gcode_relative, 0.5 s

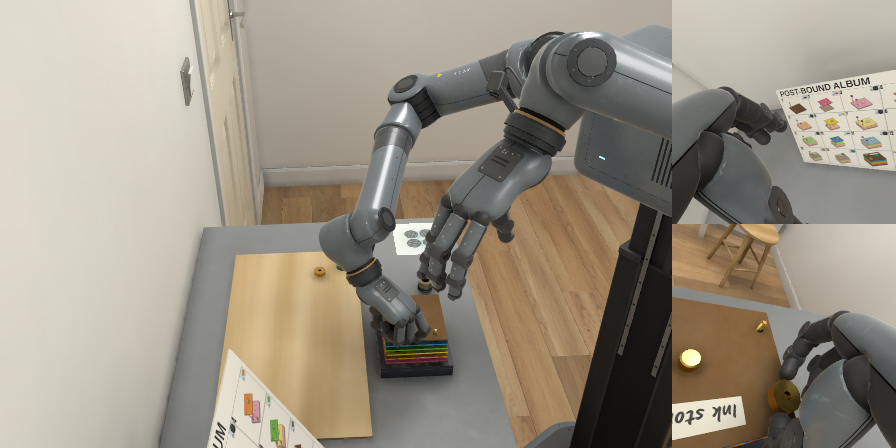R 456 -216 936, 0 0 -100, -25 97 0, 16, tips 17 24 107, 26 69 109, 6 44 75, -13 40 67. L 604 59 1367, 0 0 -100, -100 0 0, 96, tips 17 13 122, 29 -106 123, 6 -107 125, -18 -107 121. Base. Camera 1103 476 1858, -49 -66 -58, -79 61 -3

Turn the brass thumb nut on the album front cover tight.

T1 G91 G1 X-1.1 Y1.1 Z0.5 A0.4 B-0.1 C12.6 S16.8
